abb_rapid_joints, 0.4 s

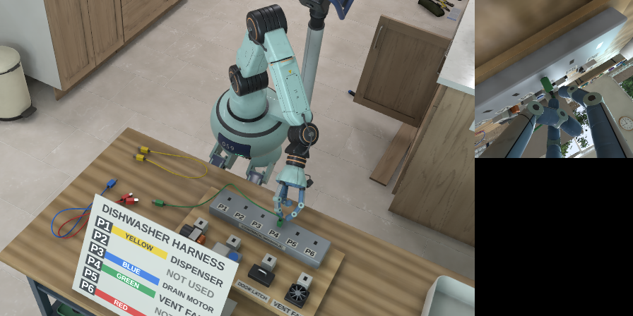R joints -50 13 119 -101 35 100, 438 354 101, 77 16 -62, 49 49 73, 21, tips 0 28 102, 15 9 147, -9 5 144. Torso joints 152. Base. Camera 1393 563 1333, -64 -25 -72, -45 89 9
MoveAbsJ [-50.4,13.2,118.6,-101.2,35.4,99.9], vmax, fine, tool0;
g_MoveTo 21.3;
Set_thumb [0.0,28.3,101.9];
Set_index [14.7,8.5,146.9];
Set_middle [-9.2,5.1,143.6];
Set_torso [151.6];
Set_base [0.0,0.0,0.0];

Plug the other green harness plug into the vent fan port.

MoveAbsJ [-48.9,3.8,125.3,-97.7,37.3,89.7], vmax, fine, tool0;
g_MoveTo 26.0;
Set_thumb [0.0,28.3,102.0];
Set_index [14.9,8.5,146.9];
Set_middle [-15.1,8.9,146.6];
Set_base [0.0,0.1,0.0];
